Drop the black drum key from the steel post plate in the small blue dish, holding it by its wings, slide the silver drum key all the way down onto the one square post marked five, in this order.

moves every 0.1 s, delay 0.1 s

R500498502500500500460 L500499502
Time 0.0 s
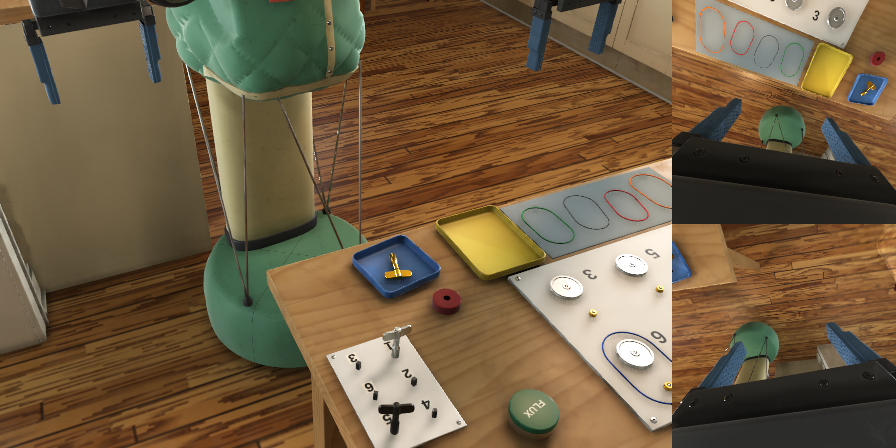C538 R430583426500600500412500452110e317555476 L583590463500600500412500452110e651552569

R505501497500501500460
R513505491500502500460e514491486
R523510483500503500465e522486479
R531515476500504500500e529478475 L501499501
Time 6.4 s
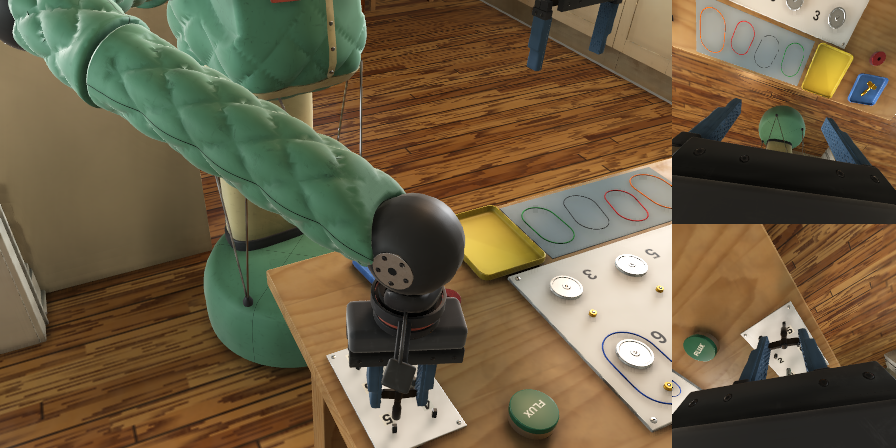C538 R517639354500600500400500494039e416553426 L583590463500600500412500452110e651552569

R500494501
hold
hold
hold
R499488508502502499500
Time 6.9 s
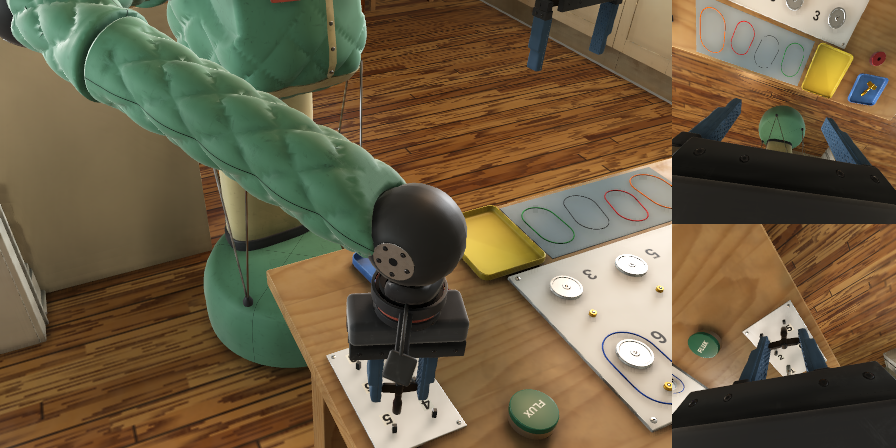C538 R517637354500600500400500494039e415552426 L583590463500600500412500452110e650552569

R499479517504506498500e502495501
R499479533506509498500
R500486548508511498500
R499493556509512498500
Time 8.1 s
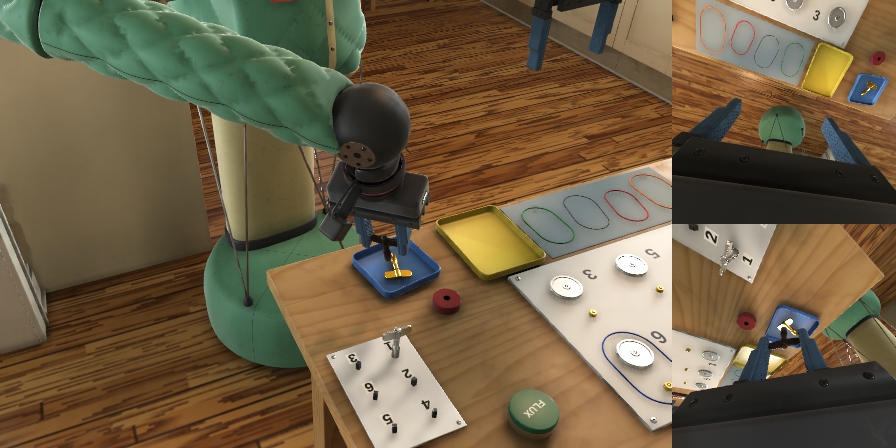C538 R517630410516595527408504540039e390545431 L583590464500600500412500452110e650552569

R501510545509511498500
R501519530507510498500
R501524515505507498500
R500521505504505498500
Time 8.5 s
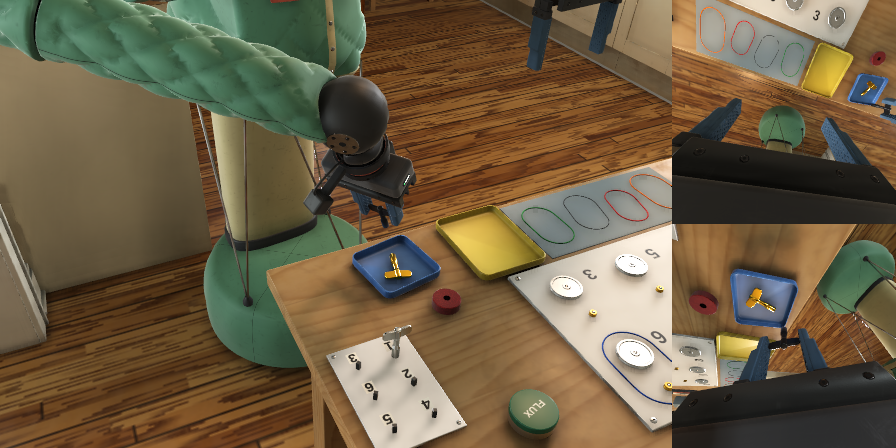C538 R517634429524590535416501555039e384547432 L583590464500600500412500452110e650552569

R500515502
R500507501
hold
hold
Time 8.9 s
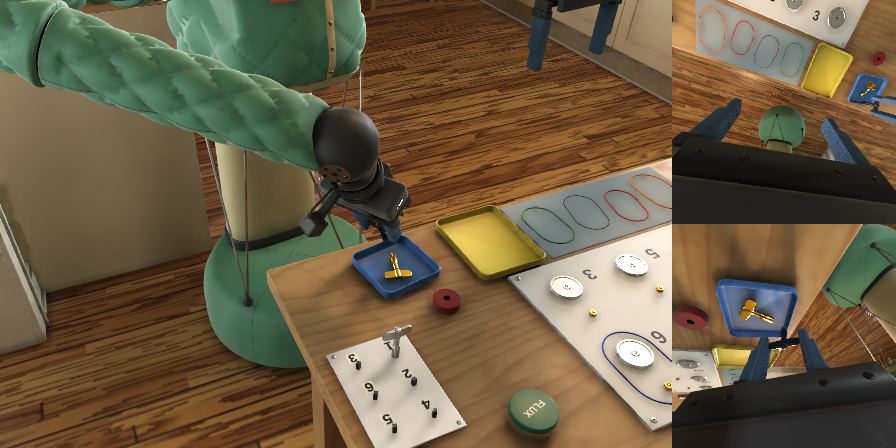C538 R517642430527589538419500558039e384552431 L583590463500600500412500452110e650552569

hold
R500505501e508502497
R501511501500501500500
R501511501
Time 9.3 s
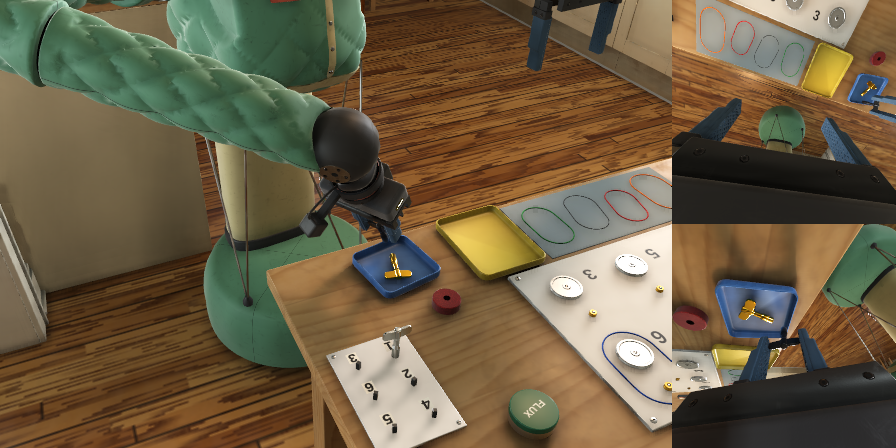C538 R517643430527589538419500558039e384552431 L583590463500600500412500452110e650552569

R501508502
hold
R500500501
R500498501
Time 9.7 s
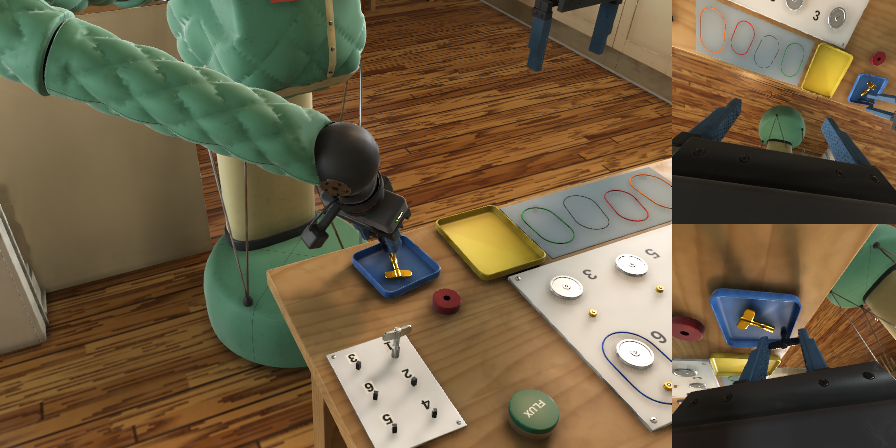C538 R517647430527589537419500559039e385553431 L583590463500600500412500452110e650552569

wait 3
R500499501500500500519
hold
R500498501
hold
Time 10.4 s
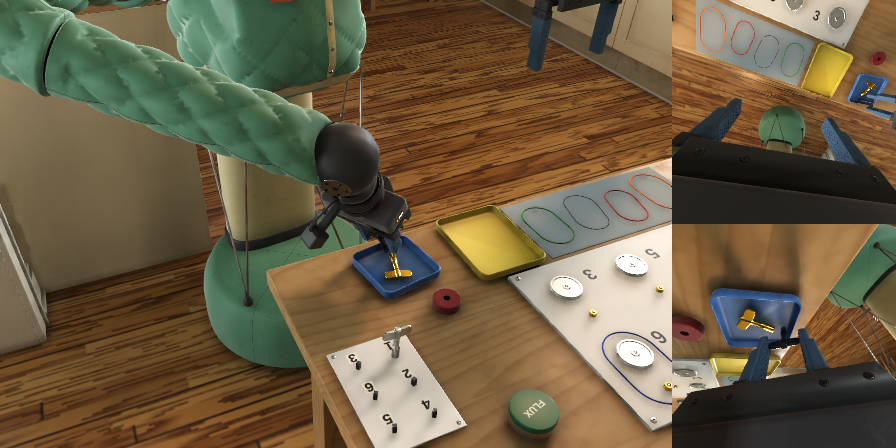C538 R517647430527589537419500559042e385554430 L583590463500600500412500452110e650552569

hold
hold
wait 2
R500489497498496500500
R500480492496491501500
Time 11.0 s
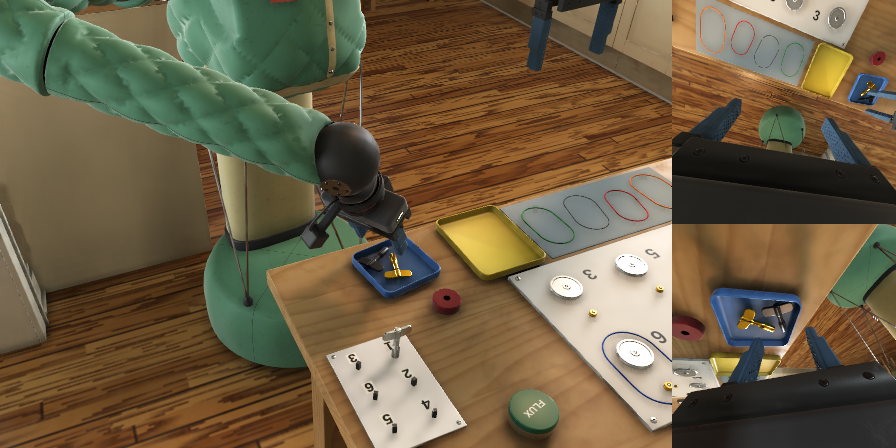C538 R517647430527589537419500559058e385554431 L583590463500600500412500452110e650552569

R500478486494487501500
R500484480492485501500e517493497
R500490476492484501500e520495496
R500494473492484501500e521500495
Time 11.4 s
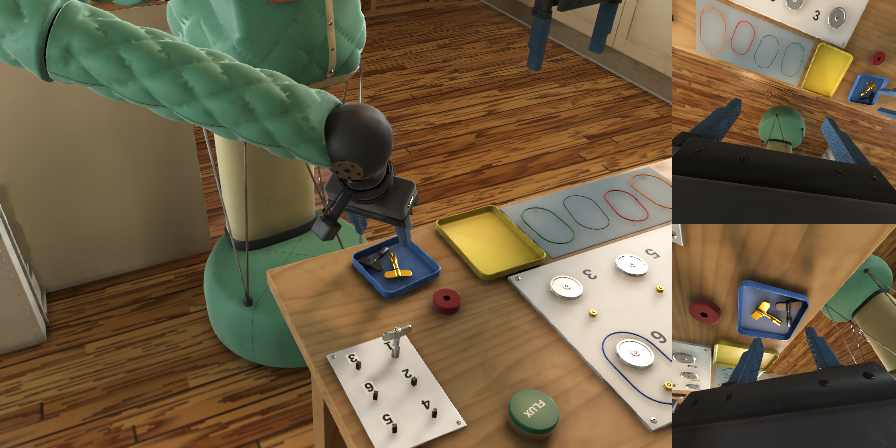C538 R517640424520592534410503544058e388550431 L583590463500600500412500452110e650552569

R500497472491483501500e521502495
R500498472491483501500e521502495
R501498472491483501500e522502495
R501499472492484501500e522503495
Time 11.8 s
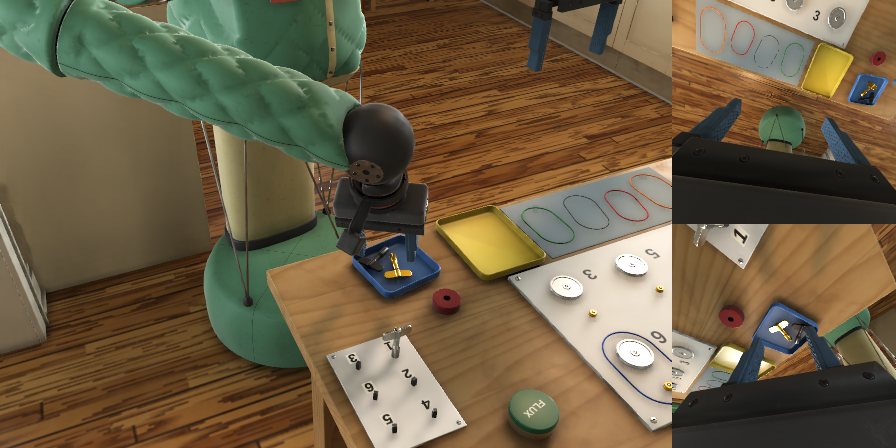C538 R518638412511596527402506520058e394549430 L583590463500600500412500452110e650552569

R500499471492483501500e522504495
R501499471491483501500e520503496
R501499472491484501500e520503496
R501498471491483501500
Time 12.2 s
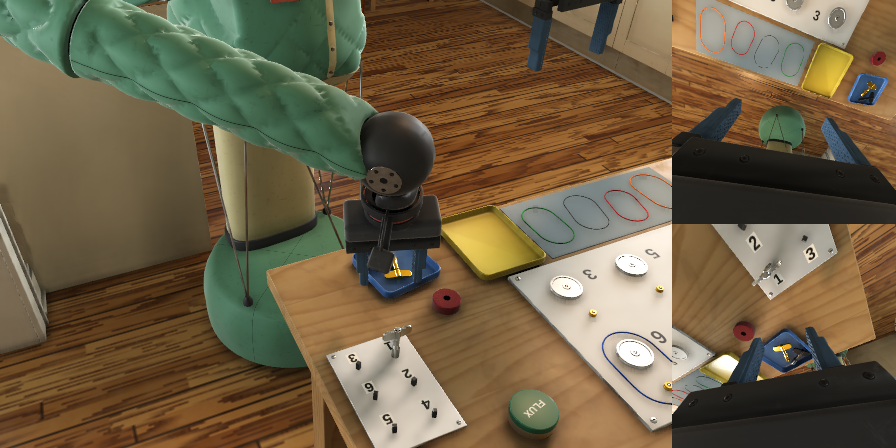C538 R518638399505598517400506494058e400548429 L583590463500600500412500452110e650552569

R501498471491483501500
R501499473491484501500
R501501477493486501500
R500501484495489500500
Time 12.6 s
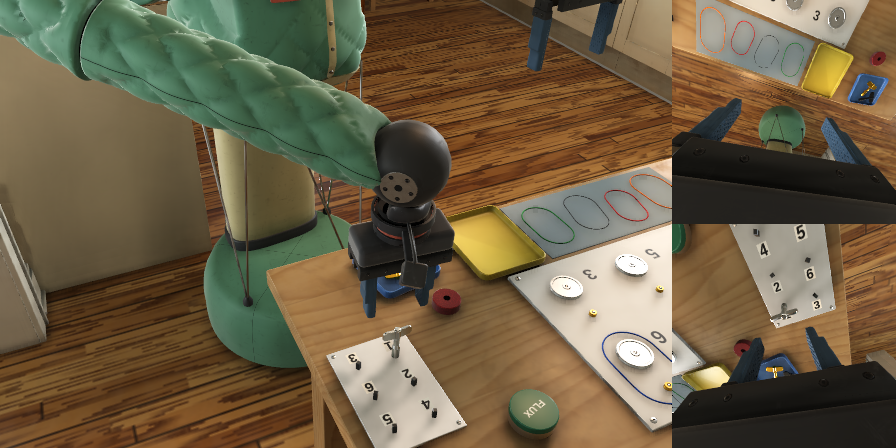C538 R519639386500600505405502470058e404548428 L583590463500600500412500452110e650552569

R500500491496494500500
hold
hold
hold
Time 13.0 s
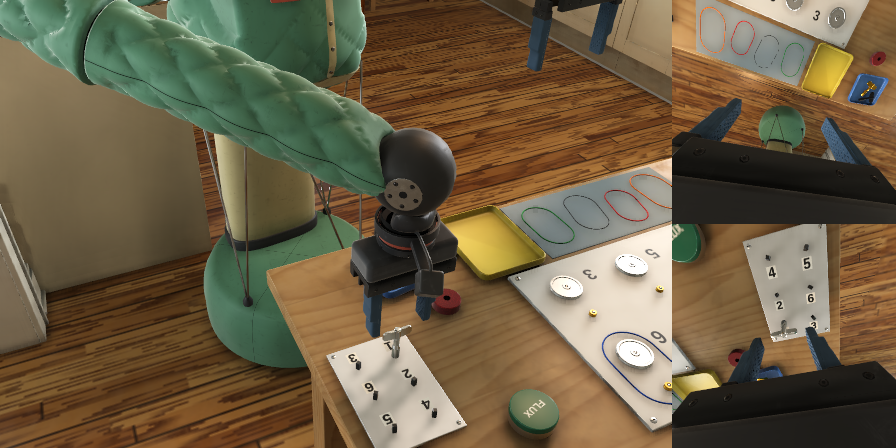C538 R519639382500600500409500460058e405549428 L583590463500600500412500452110e650552569

R500505502500501500500
R500510502
R499513501e511508497
R499511501
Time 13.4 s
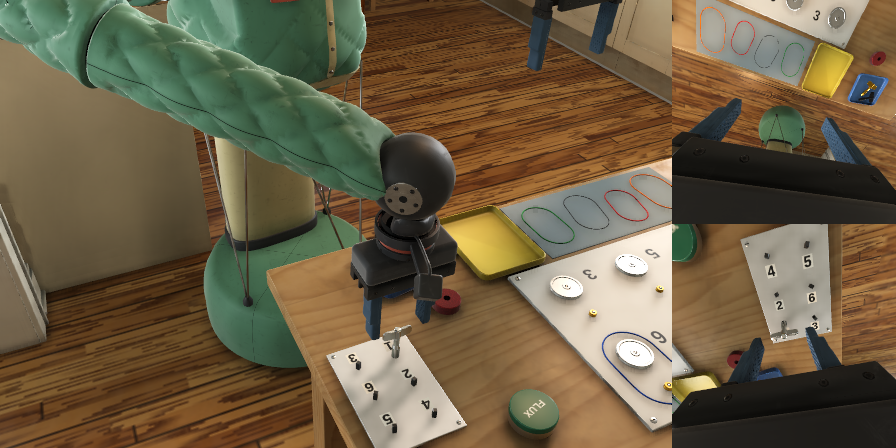C538 R519642382500600500408500460058e406550427 L583590464500600500412500452110e651552569

R500509501
R500507501
hold
hold
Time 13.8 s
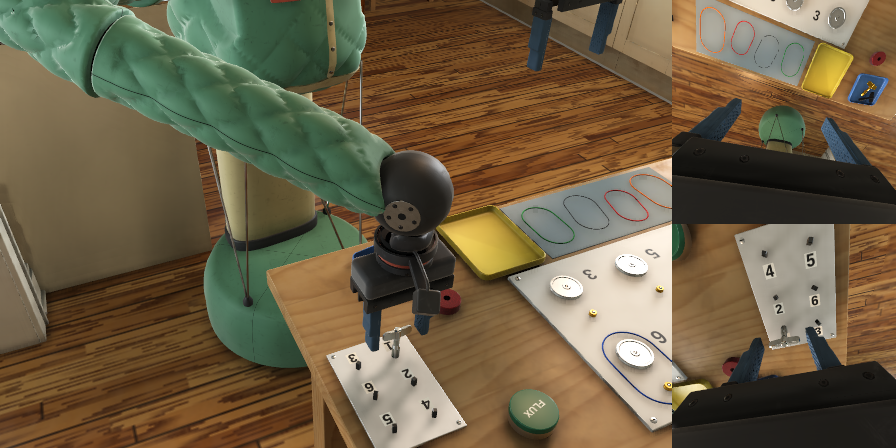C538 R519646382500600500408500460058e407551427 L583590463500600500412500452110e650552569

hold
R499498501500500500460
R499499501500500500460
R500499501500500500460
R500498501500500500460
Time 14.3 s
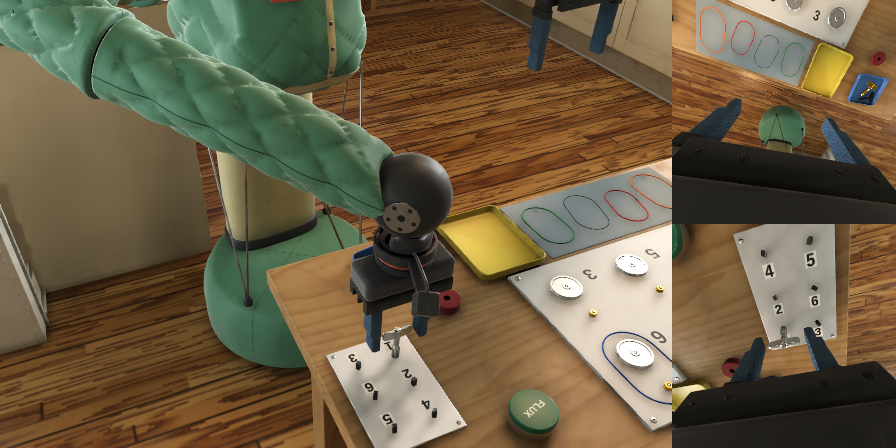C538 R519647382500600500408500460054e407551427 L583590463500600500412500452110e650552569

R500498501500500500490
R500498501500500500490
R499498501500500500490
hold
R500496501
R500491501
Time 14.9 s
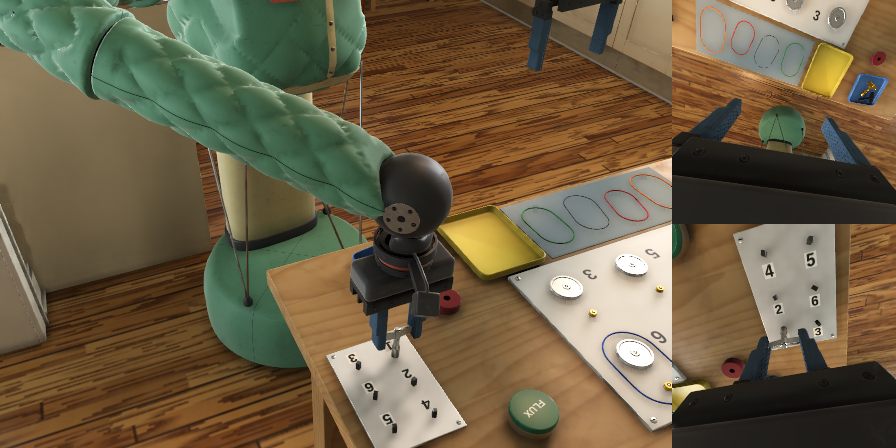C538 R519647382500600500408500460039e407551427 L583590463500600500412500452110e650552569

R500487501
R499485501
R499488501
R500492501
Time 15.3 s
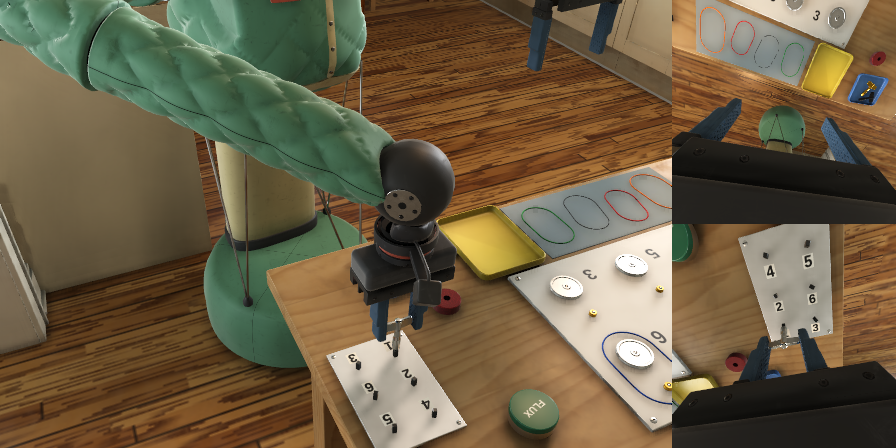C538 R519642382500600500408500460039e406550427 L583590463500600500412500452110e650552569

R500495501
hold
hold
hold
R499498489500504500500
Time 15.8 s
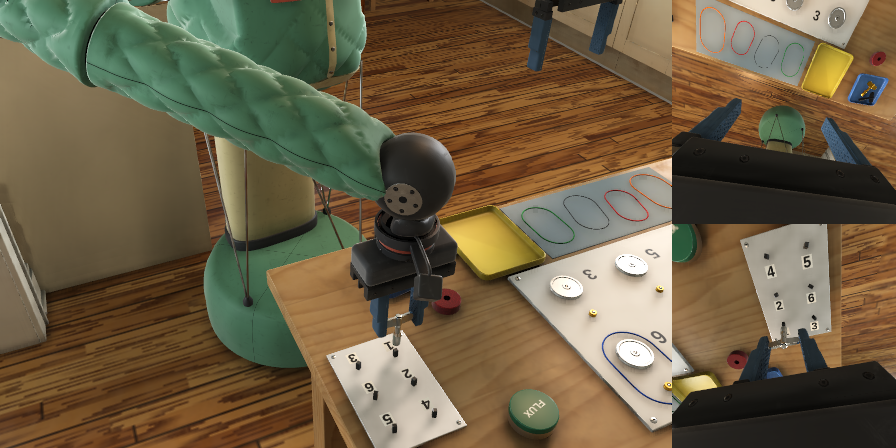C538 R519641382500600500408500460039e406549427 L583590463500600500412500452110e650552569

R498498477500509500500
R497499466500513500500
R496499462499514500500e521510496
R495498462499514500500e523509496
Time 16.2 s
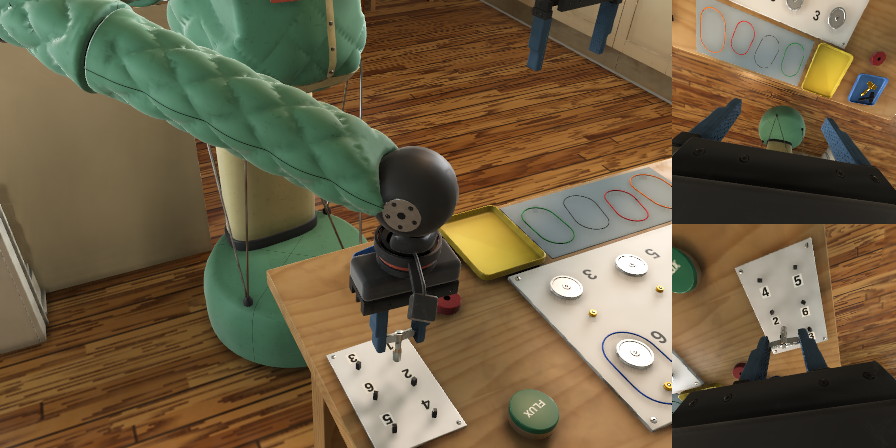C538 R519641373500600501404500471039e408551427 L583590463500600500412500452110e650552569

R497497469499512500500
R497498475499510500500
R497499480499508500500
R498501487499505500500
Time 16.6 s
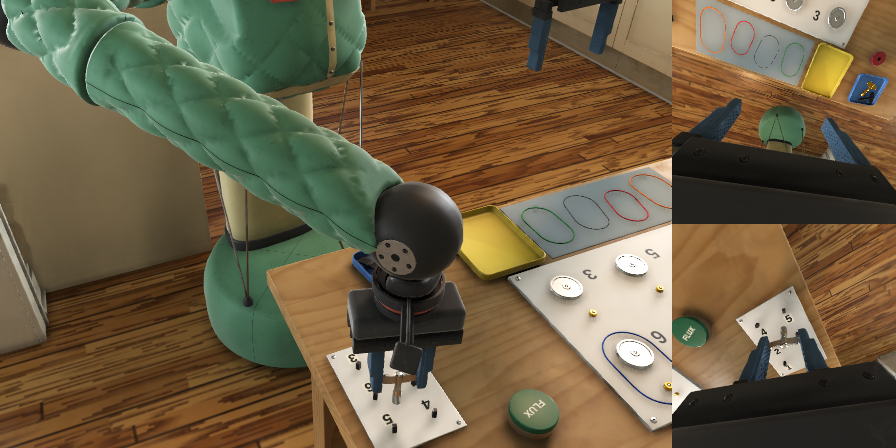C538 R517641359500600501401500489039e414553426 L583590463500600500412500452110e650552569

R499502492500503500500
R500501497
hold
hold
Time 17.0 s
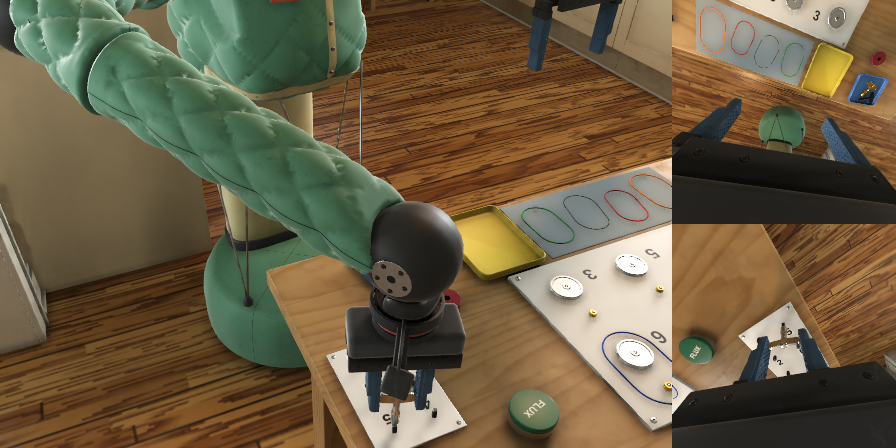C538 R517642354500600501400500494039e416554426 L583590463500600500412500452110e651552569

hold
R499500501
R499501500500500499500
R499502500
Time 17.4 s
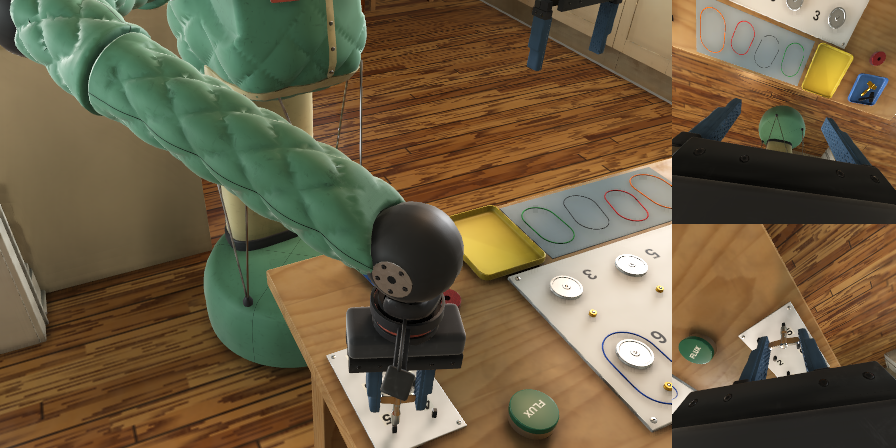C538 R517642354500600501400500494039e416554425 L583590464500600500412500452110e651552569

R500502501
R500503502
R500503502
hold
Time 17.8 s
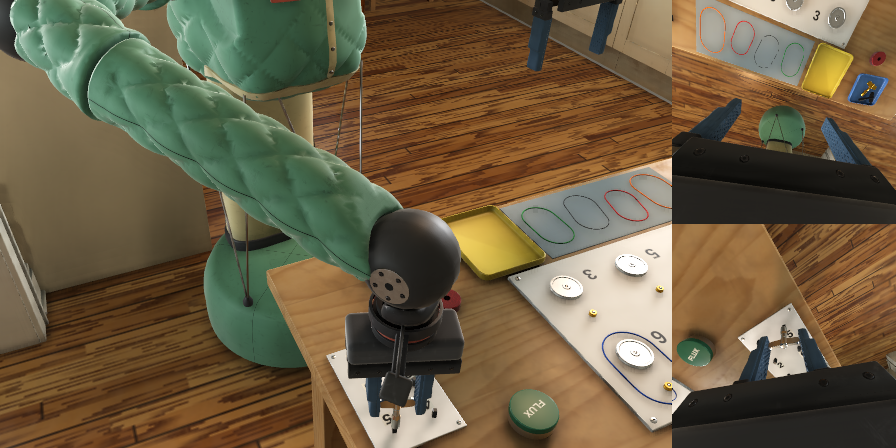C538 R517644354500600501400500494039e415556425 L583590463500600500412500452110e651552569

hold
R499498501
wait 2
R500501501
R500504501
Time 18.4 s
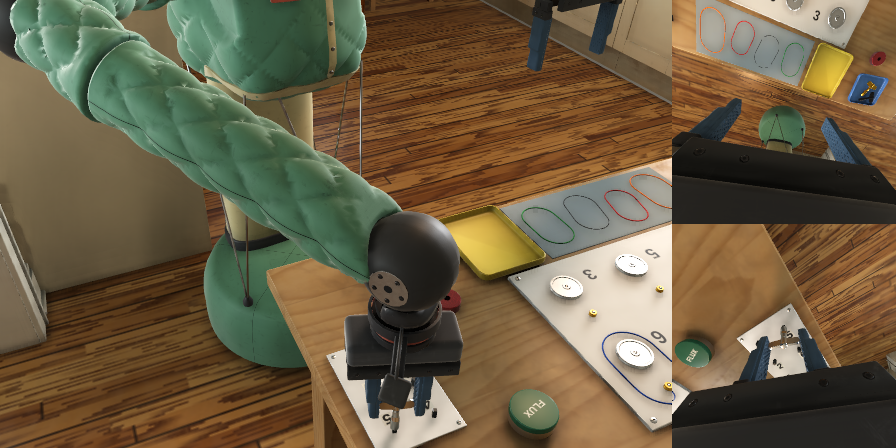C538 R517645354501600501400501494039e415556425 L583590463500600500412500452110e651552569

R500505501
R499503501
hold
hold
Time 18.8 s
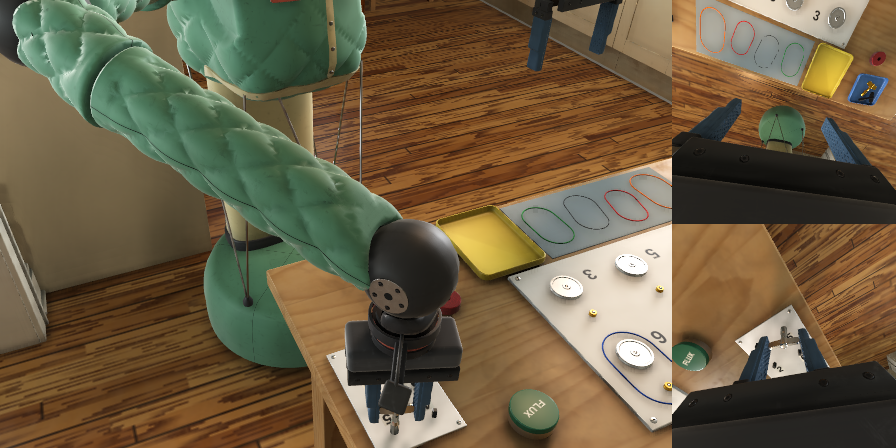C538 R517647354501600501400501494039e416557425 L583590463500600500412500452110e651552569

R500500501500499500523
hold
hold
hold
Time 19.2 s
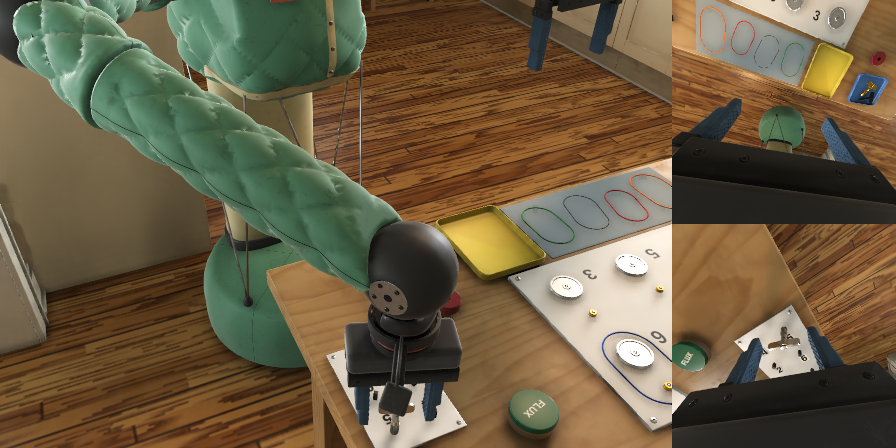C538 R517647354501600501400501493062e416557425 L583590463500600500412500452110e651552569

R499497501
R499496501
R499491501
R500483501
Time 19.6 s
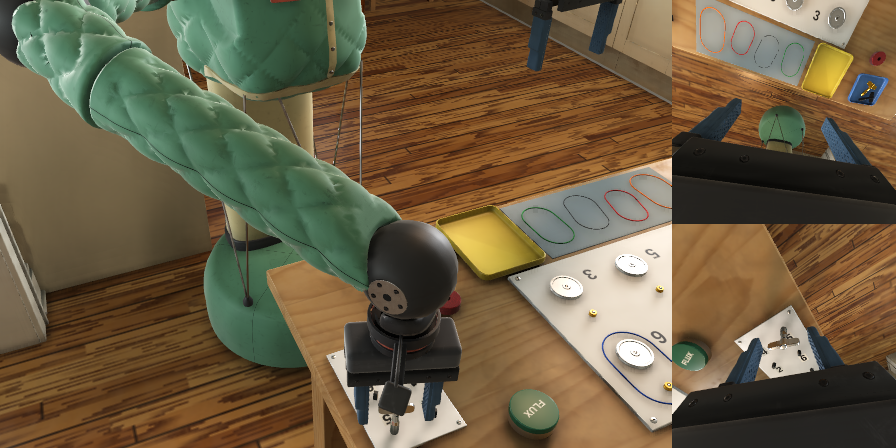C538 R517647354501600501400501493062e415557425 L583590463500600500412500452110e651552569

R500473501e510493501
R500465502e510488502
R500458502
R499456501
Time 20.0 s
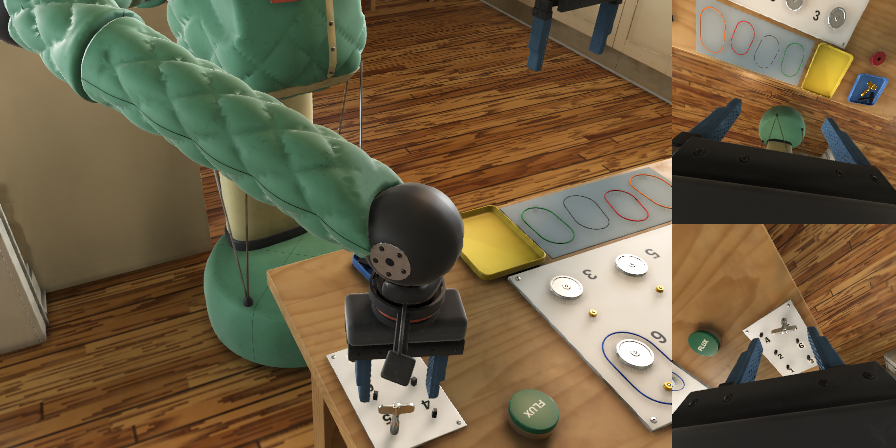C538 R517635354501600501400501493062e415552426 L583590463500600500412500452110e651552569

R499458500
R499466501
R500477501
R500490501
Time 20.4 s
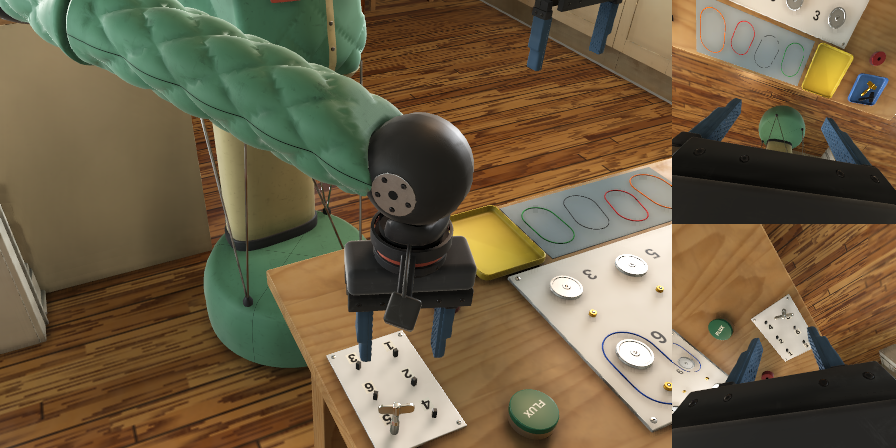C538 R517619354501600500400501493062e413545428 L583590463500600500412500452110e651552569

hold
hold
R499498502
hold
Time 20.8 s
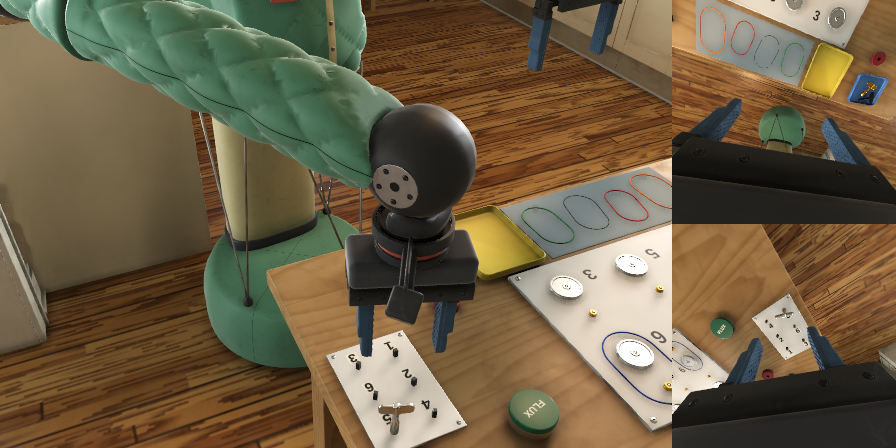C538 R517619354501600501400501493062e414545428 L583590463500600500412500452110e650552569

hold
hold
hold
hold
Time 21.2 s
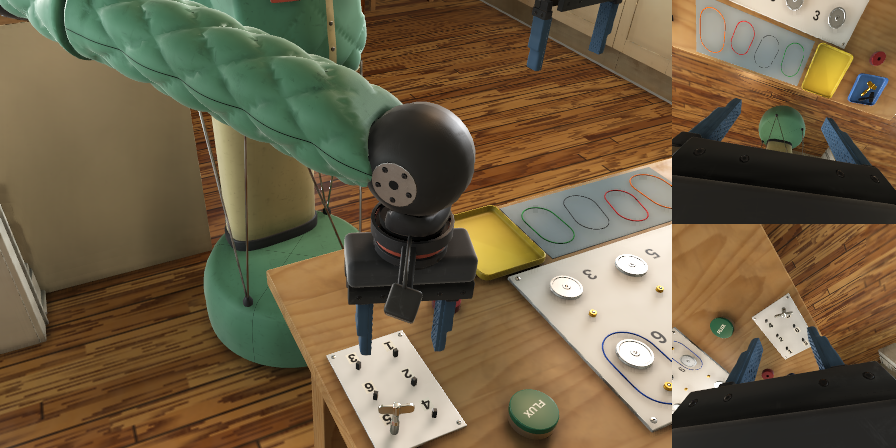C538 R517618354501600501400501493062e413544428 L583590463500600500412500452110e650552569

hold
hold
hold
hold
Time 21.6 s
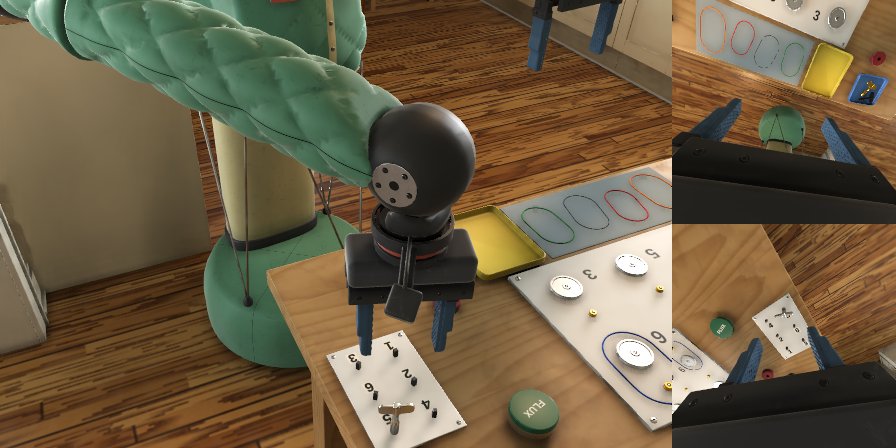C538 R517618354501600501400501493062e413544428 L583590463500600500412500452110e650552569

done
